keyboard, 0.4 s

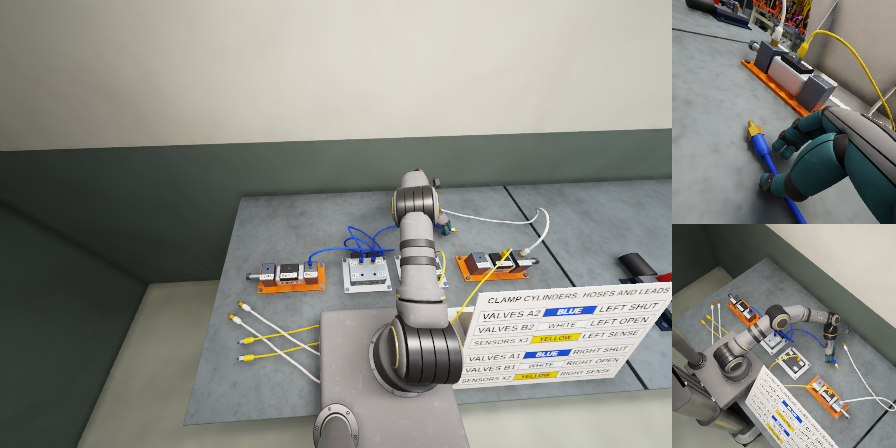R 388 680 477, 36 93 5, 42 -11 -90, 26, tips 13 20 104, 20 58 106, 5 59 105. Base. Camera 1544, 0 81 59, 100 0 0

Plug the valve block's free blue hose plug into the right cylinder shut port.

> d1 s2 x1
